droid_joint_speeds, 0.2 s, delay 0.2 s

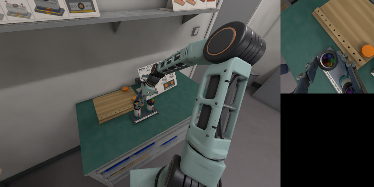R joints 32 38 41 107 3 43 -93, 502 112 170, -1 44 -90, 100 4 0, 55. Torso joints 395. Base. Camera 2 129 735, 72 -5 -69, -7 -100 0

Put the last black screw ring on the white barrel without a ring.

[-0.02, 0.05, -0.02, 0.01, -0.02, -0.05, 0.00, 0.67, 0.000, 0.000, 0.000, 0.00]
